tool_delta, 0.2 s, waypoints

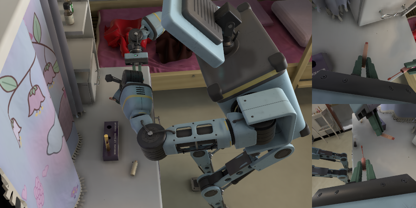R -73 987 1088, 8 54 -84, -100 4 -6, 12. L -148 988 946, -33 89 32, 50 -12 85, 13. Base. Camera 1805, 1 73 68, 100 -2 0

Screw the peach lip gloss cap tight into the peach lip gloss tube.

R510504459503499508488 L494515483470496528487 B500500500
